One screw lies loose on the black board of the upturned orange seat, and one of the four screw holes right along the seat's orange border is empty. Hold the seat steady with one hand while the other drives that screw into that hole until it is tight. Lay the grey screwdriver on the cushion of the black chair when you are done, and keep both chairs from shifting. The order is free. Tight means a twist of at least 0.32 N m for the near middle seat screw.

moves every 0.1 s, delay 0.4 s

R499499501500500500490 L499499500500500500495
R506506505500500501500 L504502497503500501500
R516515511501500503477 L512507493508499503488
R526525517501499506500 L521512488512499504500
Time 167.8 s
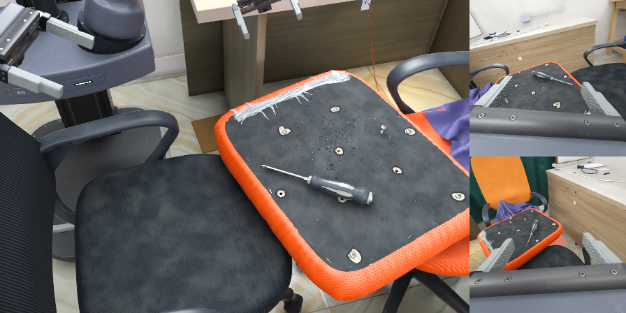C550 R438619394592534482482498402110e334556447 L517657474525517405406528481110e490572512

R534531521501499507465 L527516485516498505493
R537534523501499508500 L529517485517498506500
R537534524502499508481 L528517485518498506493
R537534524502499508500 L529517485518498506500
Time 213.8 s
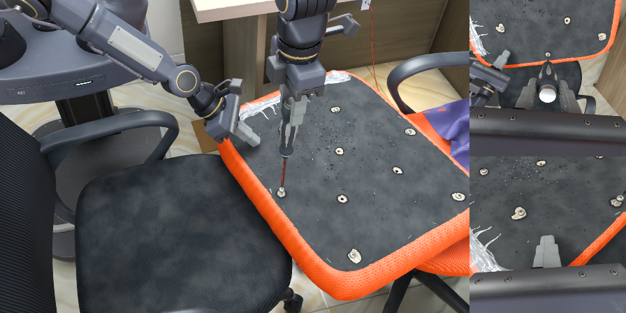C550 R509706433568573492488500401000e410611438 L521650400500600500541500409035e492580472

L499499501500441500500
L499499500500442500500
L499499500500442500500
L499498501500443500500e496499496
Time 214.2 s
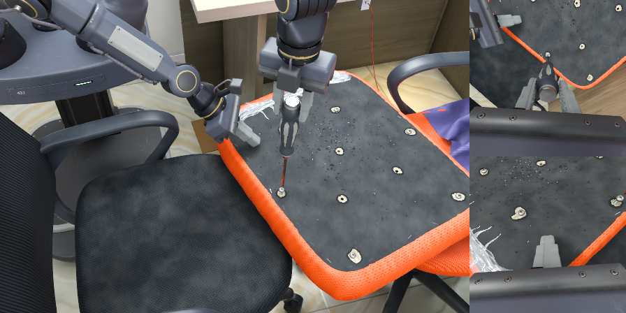C550 R509706433568573492488500401000e410611438 L521649400500600500595500469035e489578470

L499498501500443500500
L499499501500442500500
L498499500500442500500
L498499501500441500500
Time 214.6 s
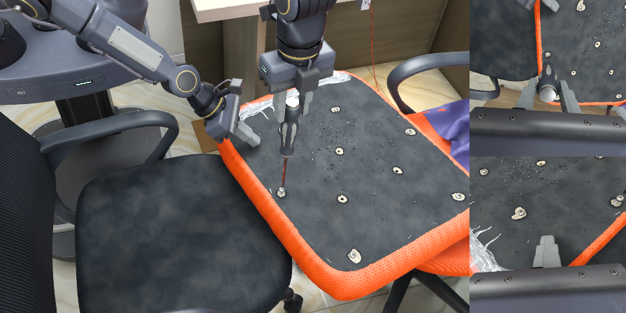C550 R509706433568573492488500401000e410611438 L521650399500600500587500550035e486576468

L499498501500442500500
L500498501500443500500
L499499500500443500500
L499499500499442500500
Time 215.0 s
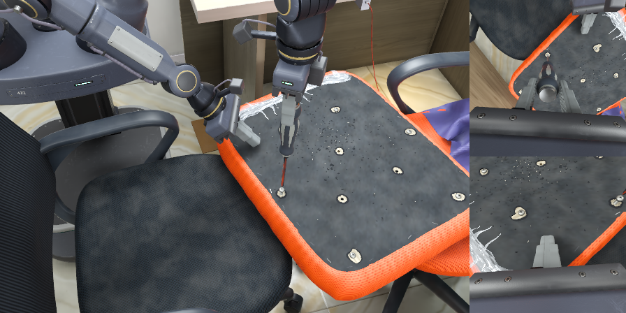C550 R509706433568573492488500401000e410611438 L521650399500600500531500595035e483575467

L499498501499443500500
L499498501500447500500
L499498501500466500500e499501497
hold
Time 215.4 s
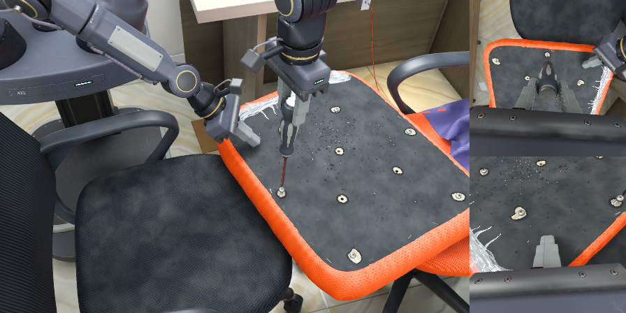C550 R509706433568573492488500401000e410611438 L521650399500600500442500581035e480574464

hold
L498499500500500500500
hold
hold
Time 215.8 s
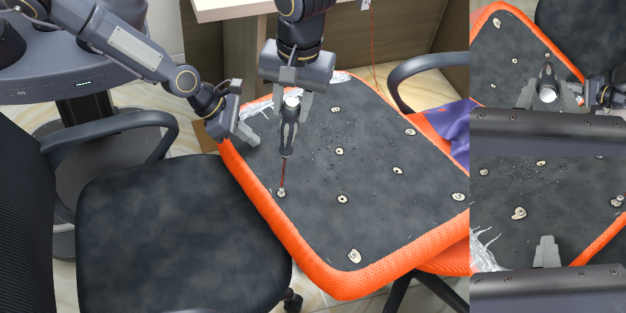C550 R509706433568573492488500401000e410611438 L521650399500600500405500533035e477573462

L499504501500492500500
L499509501500489500500
L499508500500511500500
L499502501500538499500
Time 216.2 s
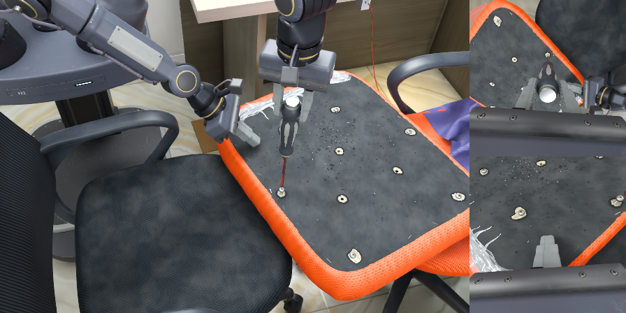C550 R509706433568573492488500401000e410611438 L521650399500600500405500532035e478573463

L499501501500554500500
L499501501500557500500
L499501501500558500500
L499501501500556500500
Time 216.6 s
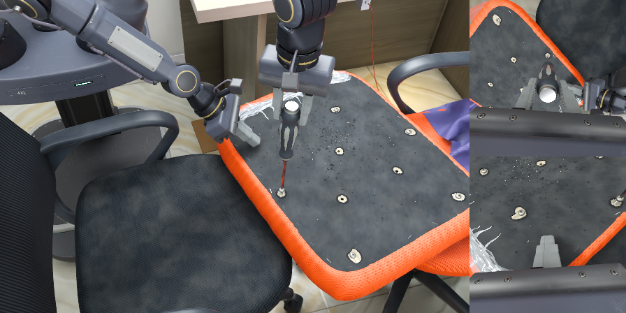C550 R509706433568573492488500401000e410611438 L521652399500600500408500538035e478574462

L499501501500557500500
L500501501500558500500
L499501501500558500500
L499501501499558500500
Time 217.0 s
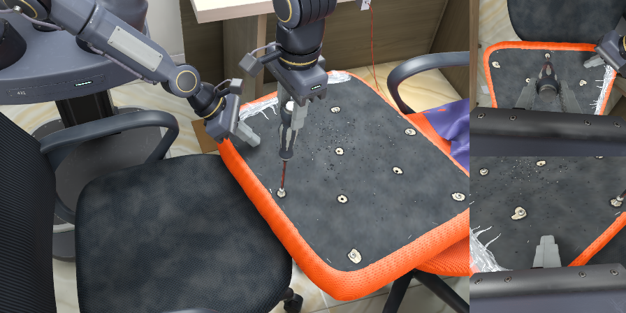C550 R509706433568573492488500401000e410611438 L521652399500600500462500593035e481574464

L499501501499558500500e511504507
L499501501500557500500
L499501501500558500500
L499501501500558500500
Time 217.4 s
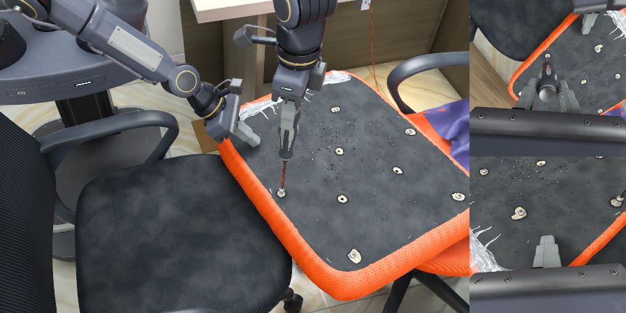C550 R509706433568573492488500401000e410611438 L521652399500600500542500591035e483576466

L499501501500557500500
L499501501500556500500
L499501501500557500500
L499501501500558500500
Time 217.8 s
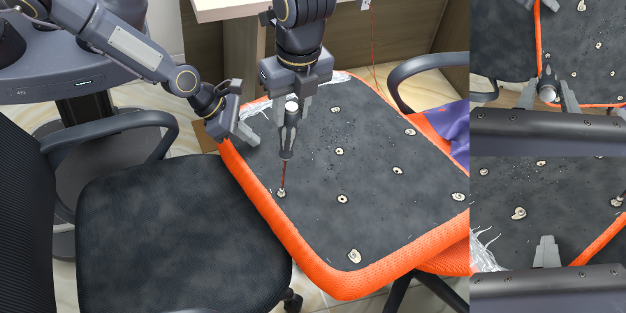C550 R509706433568573492488500401000e410611438 L521652399500600500595500531035e487577468

L499501501500557500500e511508505
L499501501499558500500
L500501501499557500500
L499501501500558500500
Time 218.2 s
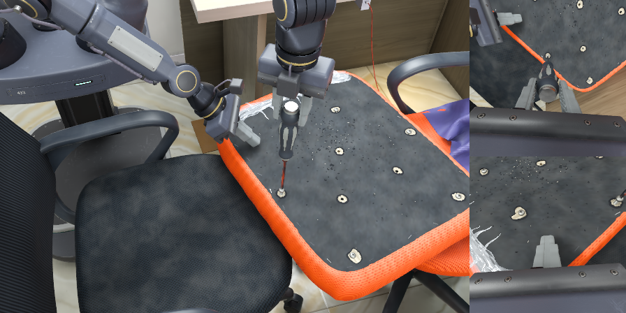C550 R509706433568573492488500401000e410611438 L521652399500600500589500453035e490579470

L499501501500558500500
L499500501500552500500
L499495501499527500500
L499490501500496500500
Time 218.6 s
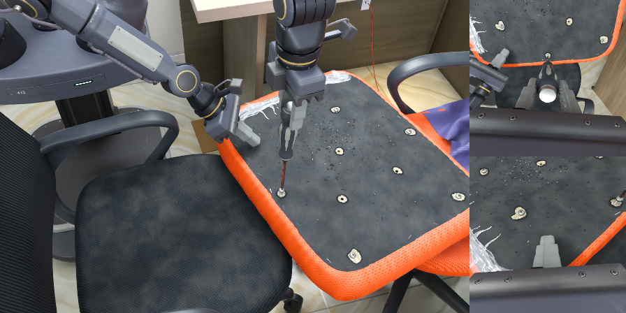C550 R509706433568573492488500401000e410611438 L521652399500600500527500404035e493581472

L499490501500468500500
L499495500500451500500
L499498500500445500500
L499498501500442500500
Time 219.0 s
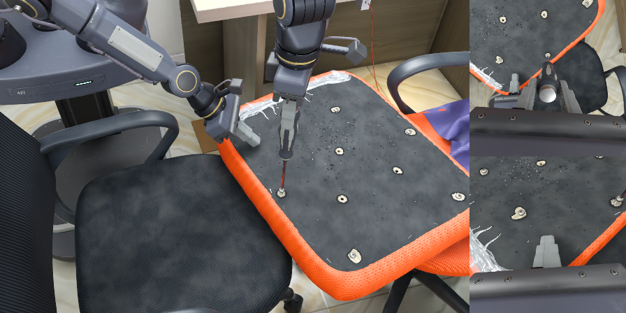C550 R509706433568573492488500401000e410611438 L521651399500600500474500403035e495582473

L499498501500442500500
L499498501500443500500e496498497
L499498501500443500500
L499498501500442500500
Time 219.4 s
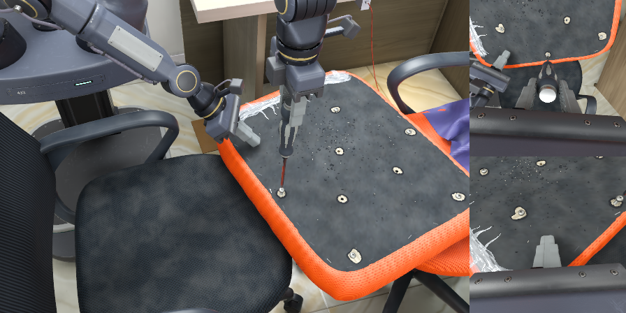C550 R509706433568573492488500401000e410611438 L521650399500600500542500409035e492580472

L499499500500442500500
L499499500500442500500
L499498501500443500500
L499498501500442500500
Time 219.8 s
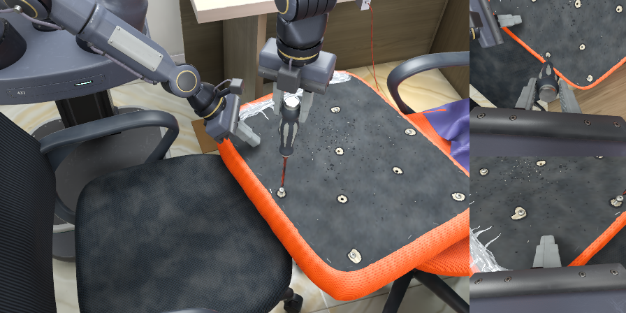C550 R509706433568573492488500401000e410611438 L521650400500600500595500469035e490578471

L499499501500441500500
L499499500500442500500
L499499501500441500500
L499498500500442500500e496499496
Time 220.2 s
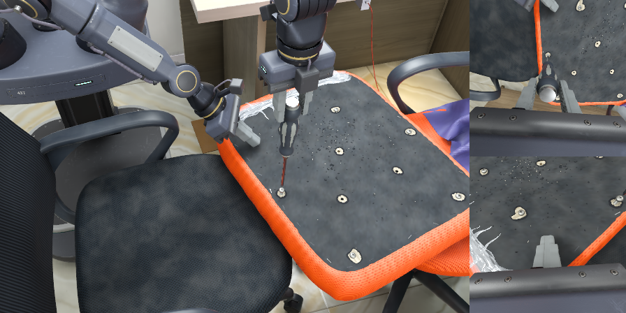C550 R509706433568573492488500401000e410611438 L521650400500600500587500550035e486576469

L499498501500443500500
L499499501500443500500
L499499501500443500500
L499499500500442500500
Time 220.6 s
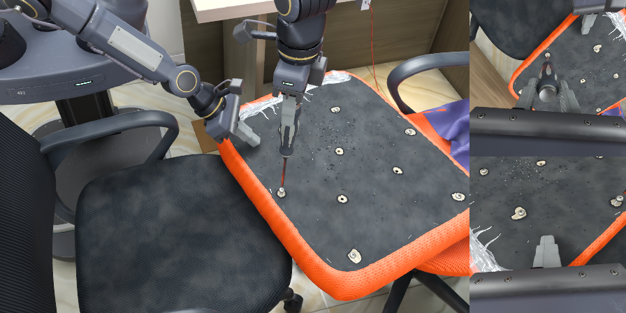C550 R509706433568573492488500401000e410611438 L521650400500600500521500598035e483575467

L499498500500443500500
L498498501500446500500
L499498501500466499500
L499498501500487499500
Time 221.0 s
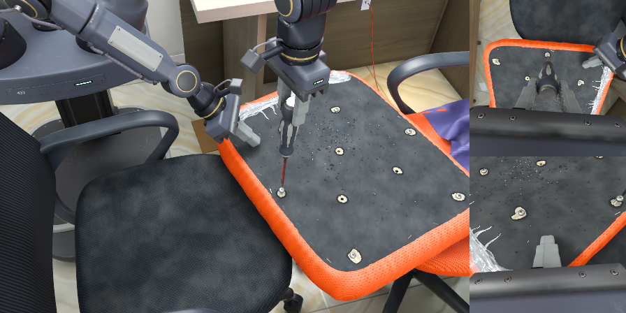C550 R509706433568573492488500401000e410611438 L521650400500600500442500581035e481574465

L499499501500498500500
hold
L499499500500498500500
L499504500500492500500
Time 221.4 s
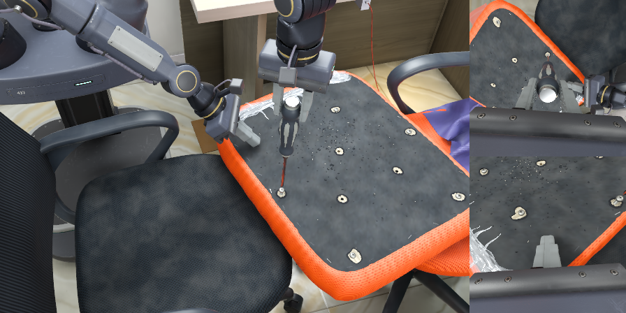C550 R509706433568573492488500401000e410611438 L521650399500600500406500533035e478573463

L499509501500490500500
L499507501500511500500
L499502501500538500500
L499501501500554500500
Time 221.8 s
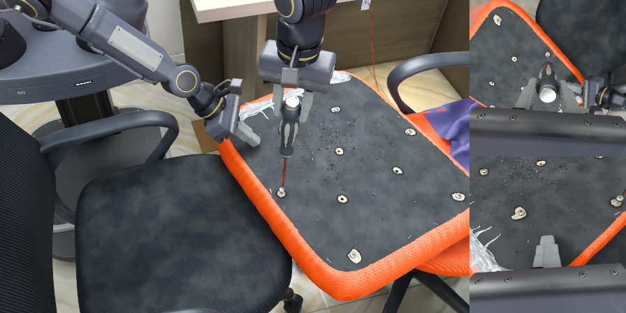C550 R509706433568573492488500401000e410611438 L521650399500600500405500530035e478573462

L499501501500557500500
L499501501500557500500e511504507
L499501501500557500500
L499501501500557500500
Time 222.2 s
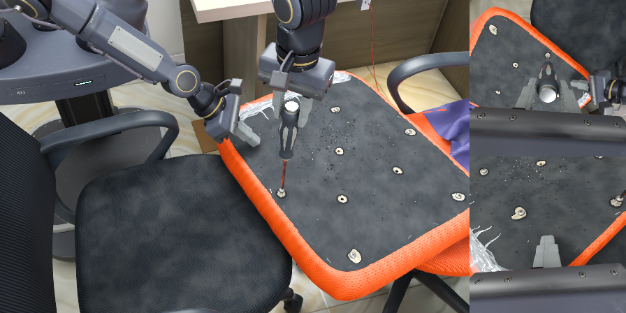C550 R509706433568573492488500401000e410611438 L521652399500600500416500555035e478574462

L499501501500558500500
L499501501500557500500
L499501502500557500500
L499501501500558500500
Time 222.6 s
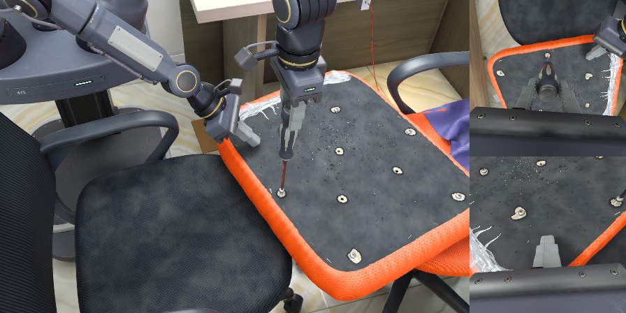C550 R509706433568573492488500401000e410611438 L521652399500600500471500596035e482575465

L499501501500557500500
L499501501500557500500
L499501501500557500500
L499501501500558500500e511508505
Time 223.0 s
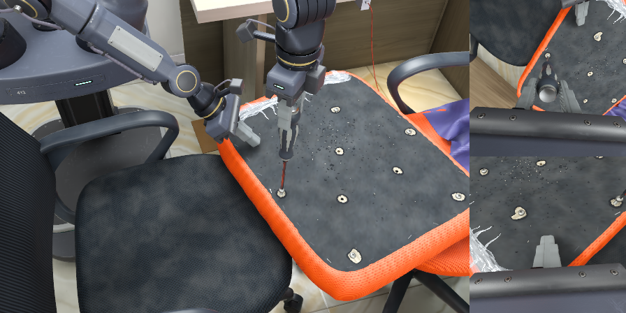C550 R509706433568573492488500401000e410611438 L521652399500600500559500581035e485576467

L499501501500558500500
L500501501500557500500
L500501501500557500500
L499501501500556500500
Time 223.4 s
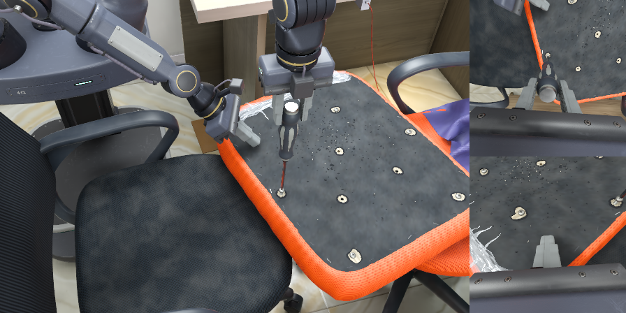C550 R509706433568573492488500401000e410611438 L521652399500600500599500512035e488577469

L499501501500558500500
L499501501500559500500
L499501501499557500500
L499501501499557500500
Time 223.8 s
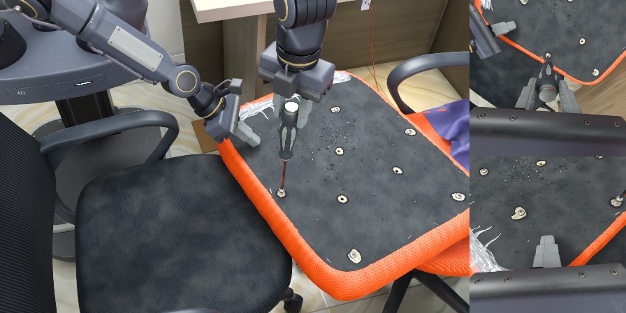C550 R509706433568573492488500401000e410611438 L521652399500600500578500437035e491580471

L499500501499553500500
L499495501500528500500e506505503
L499490501500496500500
L499490501500468500500
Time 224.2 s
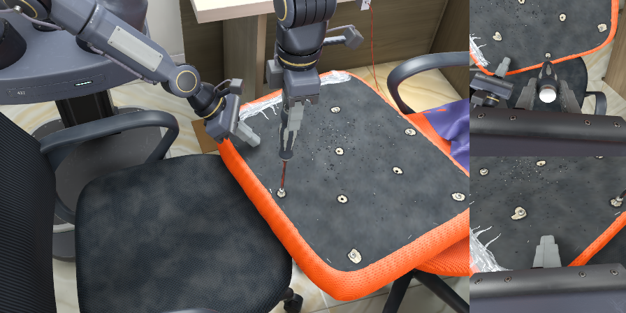C550 R509706433568573492488500401000e410611438 L521652400500600500508500400035e494582472

L499494500500451499500
L499498500500444499500
L499498500500442500500
L499498501500442500500
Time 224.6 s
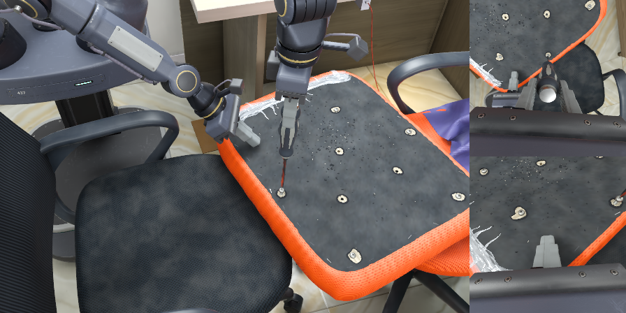C550 R509706433568573492488500401000e410611438 L521650400500600500484500401035e495583473

L499499501500442500500
L499499501500442500500
L499499501500442500500
L499498501500441500500
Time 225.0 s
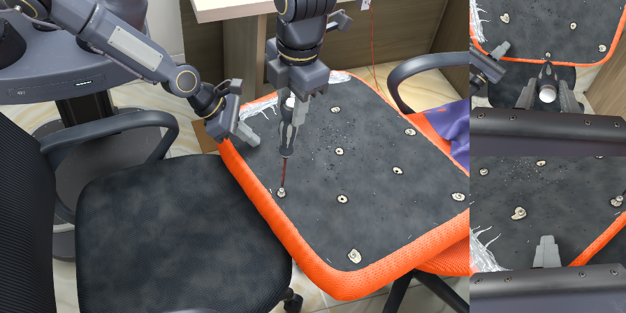C550 R509706433568573492488500401000e410611438 L521650399500600500559500420035e492580472

L499498501500442500500e496498497
L499498500500443500500
L499499500500443500500
L499498500500442500500
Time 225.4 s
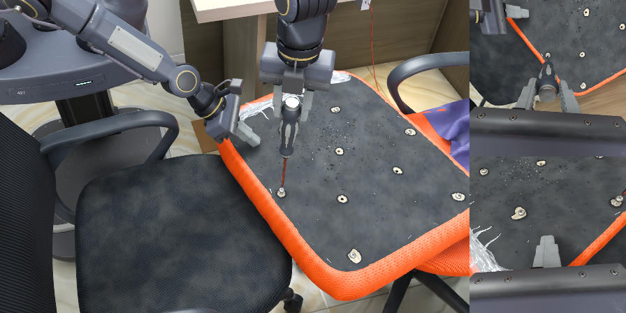C550 R509706433568573492488500401000e410611438 L521650400500600500600500490035e489578470

L499498501500443500500
L499498501500441500500
L499499501500443500500
L499499501500441500500
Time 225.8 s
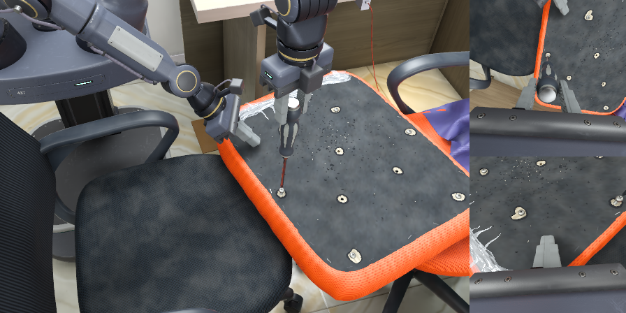C550 R509706433568573492488500401000e410611438 L521650399500600500575500566035e486577468

L499499501500442500500
L499499501500442500500
L499499501500443500500e495499495
L498498500500443500500
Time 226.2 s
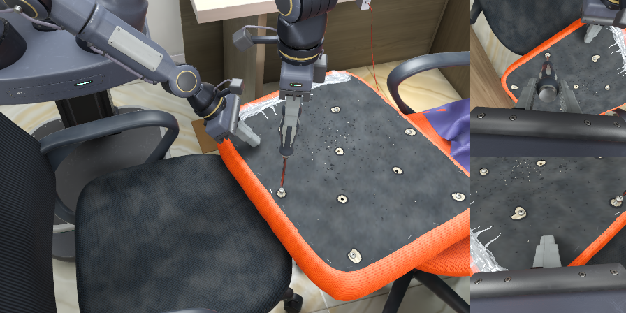C550 R509706433568573492488500401000e410611438 L521650399500600500501500600035e483575466

L499498500500446500500
L499498500500465499500
L499499501500487499500
hold
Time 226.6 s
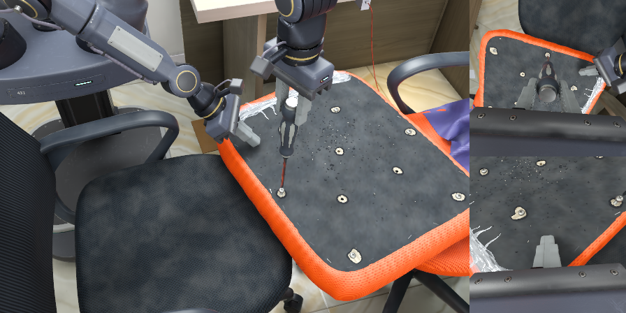C550 R509706433568573492488500401000e410611438 L521650400500600500426500568035e480574464

L499498501500500500500
hold
L499499500500499500500
L499505501500492500500
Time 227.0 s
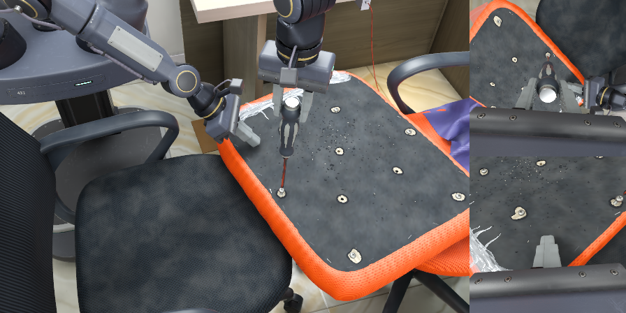C550 R509706433568573492488500401000e410611438 L521650400500600500405500532035e478573463

L499509501500489500500
L499507501500511500500
L499502500500539500500
L499501501500554500500
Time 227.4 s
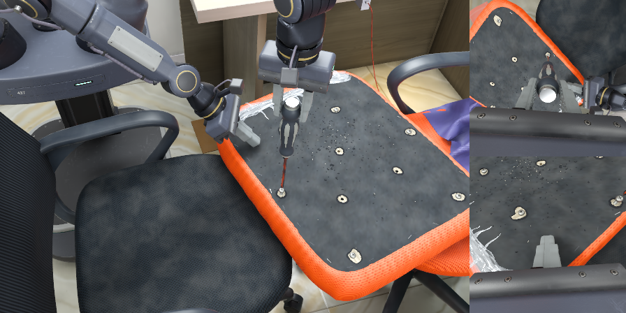C550 R509706433568573492488500401000e410611438 L521650399500600500405500530035e478573463

L499501501500556500500
L499501501500557500500e512504507
L499501501500557500500
L499501501500557500500
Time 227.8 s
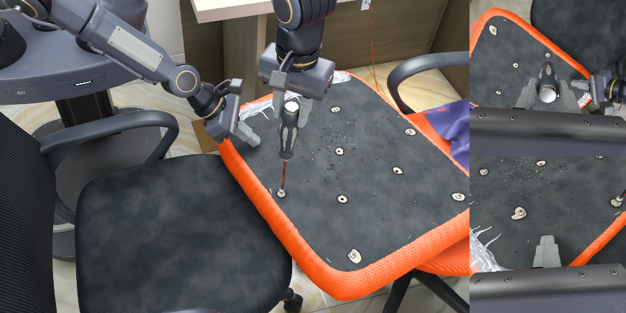C550 R509706433568573492488500401000e410611438 L521652399500600500417500555035e479574463

L499501501500558500500
L499501501500558500500
L499501501500557500500
L499501501500557500500
